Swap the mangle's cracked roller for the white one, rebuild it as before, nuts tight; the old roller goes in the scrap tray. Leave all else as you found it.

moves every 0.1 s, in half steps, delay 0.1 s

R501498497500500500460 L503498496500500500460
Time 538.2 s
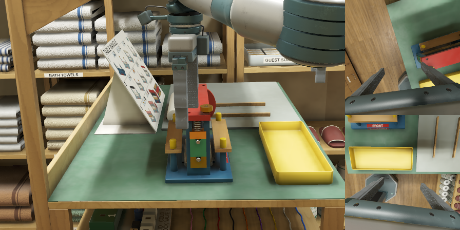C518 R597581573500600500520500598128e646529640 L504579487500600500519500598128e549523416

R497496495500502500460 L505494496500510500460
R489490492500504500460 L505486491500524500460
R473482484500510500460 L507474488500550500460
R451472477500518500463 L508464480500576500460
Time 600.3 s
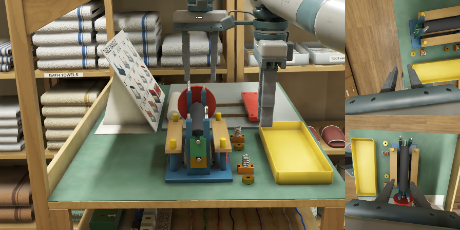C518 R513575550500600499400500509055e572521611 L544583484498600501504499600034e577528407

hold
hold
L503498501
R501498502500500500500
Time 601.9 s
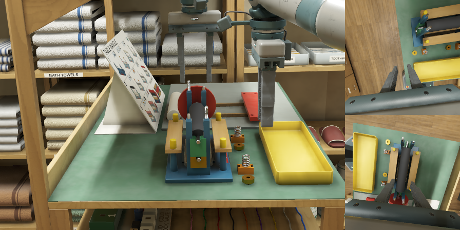C518 R512576549500600500400500504055e572521609 L544582484500600500504500600034e577527407

R503518503
R503538503
R503554503e496528500
R503570503
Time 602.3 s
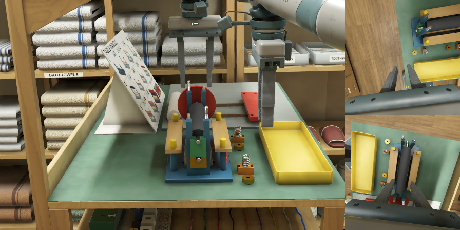C518 R512581549500600500400500504055e572524610 L544582484500600500504500600034e577528407

R503576503
R503578503
R503578503
R503568503
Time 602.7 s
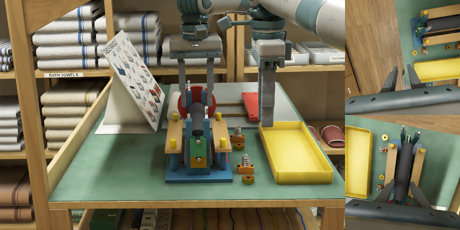C518 R512595550500600500400500504055e571532611 L544582484500600500504500600034e577528407

R503554501
R503536501
R503522501
hold
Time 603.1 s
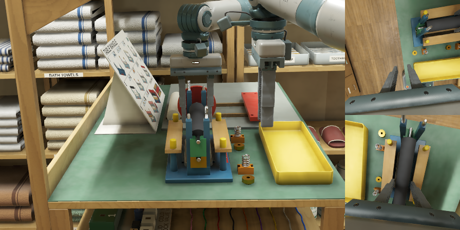C518 R512604550500600500400500504055e571537611 L544582484500600500504500600034e577528407

hold
hold
R503498501500500500460
R503498501500500500460
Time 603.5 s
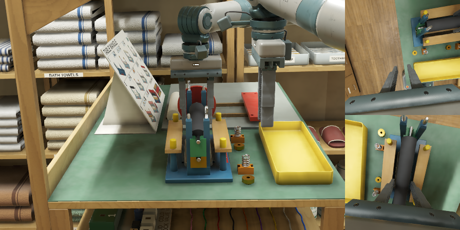C518 R512604550500600500400500504043e571537612 L544582484500600500504500600034e577528407

R503498501500500500460
R503498501500500500490
R503498501500500500490
R503498501500500500490
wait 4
R503484501
R503464501e498478494
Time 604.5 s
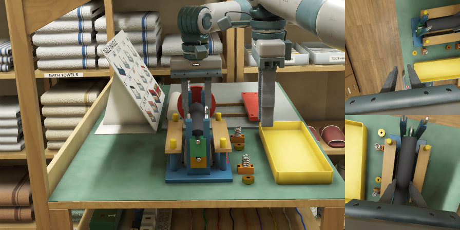C518 R512604550500600500400500504043e571537611 L544582484500600500504500600034e577528407

R503436501e500458496
R503412501e499448492
R503398503
R503394501
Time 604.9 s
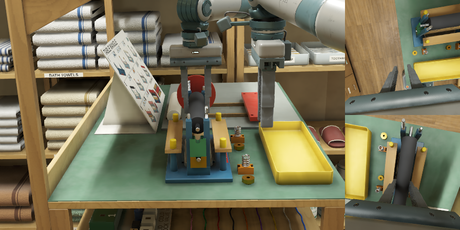C518 R512592550500600500400500504043e571529611 L544582484500600500504500600034e577528407

R503398501
R503402503
R506412517
R511424534501502502500
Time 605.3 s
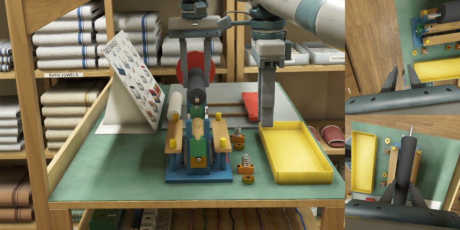C518 R512575550500600500400500504043e572520610 L544583484500600500504500600034e577528407

R521450569503502501500e518474553
R528470598e523486579
R535486622504500499500e529500596
R537492627e535504600
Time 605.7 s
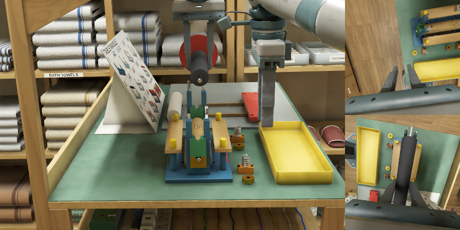C518 R516569565499600502400499504043e576517623 L544582484500600500504500600034e577528407

R537494629504500499500e541504600
R537494629e544504597
R537494629504500499500e547508591
R537494629e549506586
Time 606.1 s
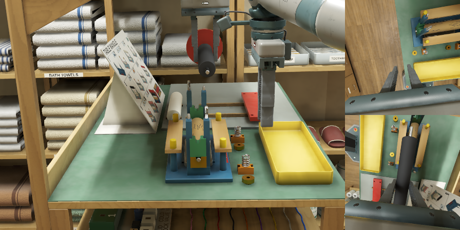C518 R522569588500600503400500504043e584518642 L544582484500600500504500600034e577528407

R537496627504500499500e554504582
R537494627504502500500e557504579
R537494627504502500500e558506575
R536494625e558508570
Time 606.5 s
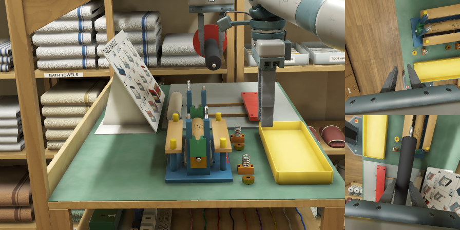C518 R528569611500600506400500505043e595519657 L544582484500600500504500600034e577528407

R536502619504500499500e555508561
R532510610504500499500e552512553
R530522598e545518545
R525532585e541522540
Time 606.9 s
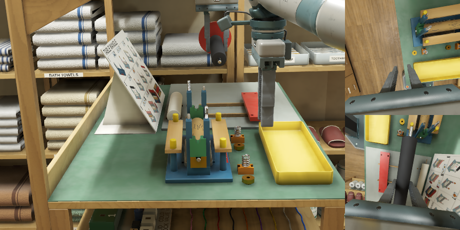C518 R533572631500600507400500504043e606521668 L544582484500600500504500600034e577528407

R522546571503500501500
R519558557
R513572542503500501500
R511584530
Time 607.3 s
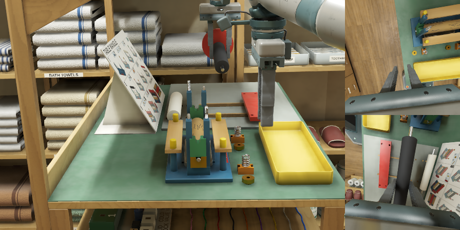C518 R536582643500600508400500504043e612527675 L544582484500600500504500600034e577527407

R506596517
R505604507e501548504
R504610500e497546499
R504606499e494542496
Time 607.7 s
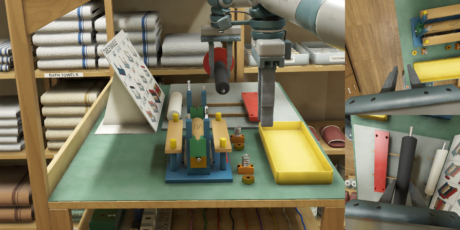C518 R537602645500600509400500505043e614535676 L544582484500600500504500600034e577528407

R504586499
R503562497500500500500
R503534497
R503518497
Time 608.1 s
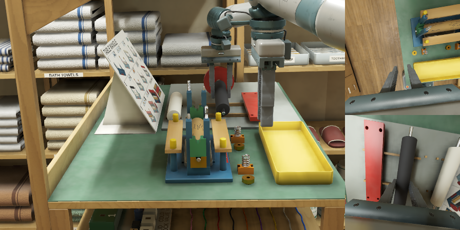C518 R537616645501600509400500505043e614541676 L544582484500600500504500600034e577528407

hold
hold
hold
R502502499500500500519
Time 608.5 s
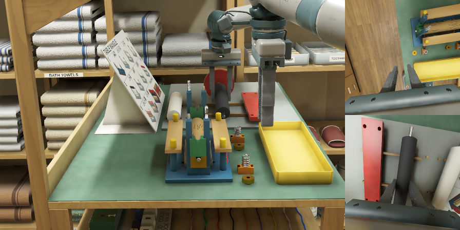C518 R537617645500600509400500505043e614541676 L544582484500600500504500600034e577528407

hold
hold
hold
R502496499 L500498500
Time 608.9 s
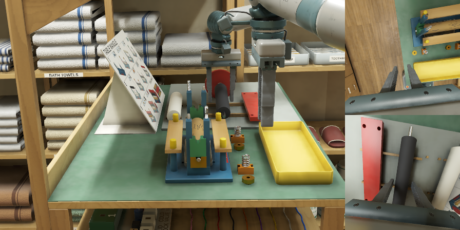C518 R537617645500600509400500505062e614541676 L544582484500600500504500600034e577528407

R503486497 L494492507
R503472497 L484486514
R502448495 L464474530
R501426491 L445466546
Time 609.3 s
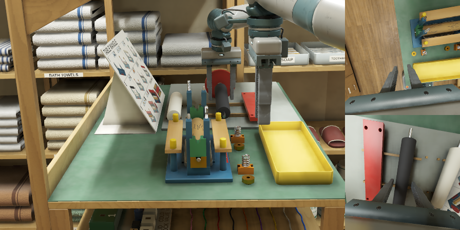C518 R537613645500600509400500505062e614540676 L541581486500600500504500600034e575527410

R498410484500506500500 L429464561
R495408474500512500470 L420468566
R487412454499526503500 L415480570
R479418433497540503500e457460465 L413488571
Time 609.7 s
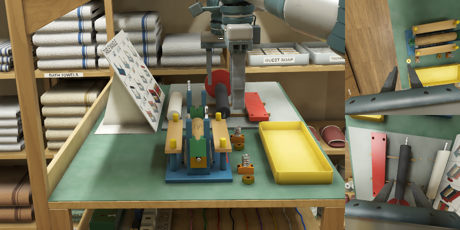C518 R536598641500600509401499512032e611534675 L527575498501600500504500600034e567524425

R473424416497552503500 L415496570e462490599
R469428405497560503500 L421500563
R469430399497564503500 L439502548
R468434397498564505500 L461502532
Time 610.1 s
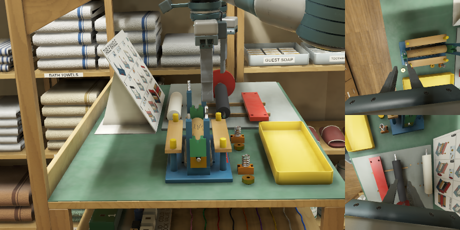C518 R530585625500600507411497545032e602527666 L513575509501600500504500600034e561522441

R467440395498566505500 L480500514
R467450393497568503500
R465462389495570504500
R465476387495572504500e442484417
